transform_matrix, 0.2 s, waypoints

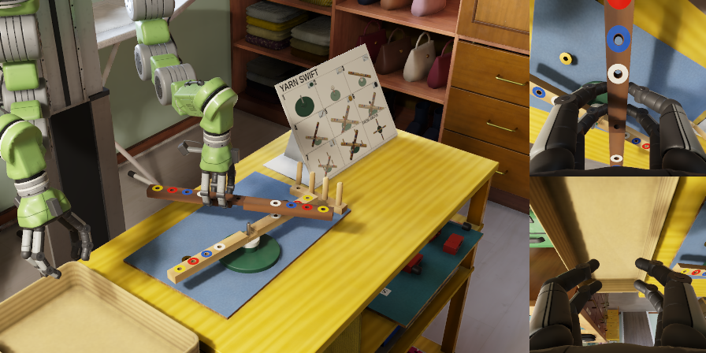R 527 -414 168, 34 2 -94, -7 100 0, 50, tips 18 -33 146, 18 33 147, -18 33 147, -18 -33 147. L 533 -7 117, 0 0 -100, -49 87 0, 21, tips 19 18 146, 18 -19 146, -18 -19 146, -18 18 146. Base. Camera 1481 -918 987, -56 64 -53, 75 67 1
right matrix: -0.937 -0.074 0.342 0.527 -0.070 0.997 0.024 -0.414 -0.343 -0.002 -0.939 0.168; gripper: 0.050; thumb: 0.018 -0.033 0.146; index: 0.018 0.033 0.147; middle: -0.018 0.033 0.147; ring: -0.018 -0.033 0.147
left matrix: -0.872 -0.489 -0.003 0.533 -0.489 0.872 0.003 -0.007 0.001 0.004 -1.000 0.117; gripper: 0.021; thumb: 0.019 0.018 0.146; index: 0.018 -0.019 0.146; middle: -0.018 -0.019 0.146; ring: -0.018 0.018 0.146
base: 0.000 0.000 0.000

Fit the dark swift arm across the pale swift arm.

right matrix: -0.937 -0.074 0.340 0.527 -0.070 0.997 0.024 -0.414 -0.341 -0.002 -0.940 0.168
left matrix: -0.938 -0.346 0.009 0.547 -0.346 0.938 0.003 -0.006 -0.009 0.000 -1.000 0.123; gripper: 0.006; thumb: 0.019 -0.009 0.132; index: 0.018 0.018 0.125; middle: -0.018 0.020 0.124; ring: -0.018 -0.019 0.124
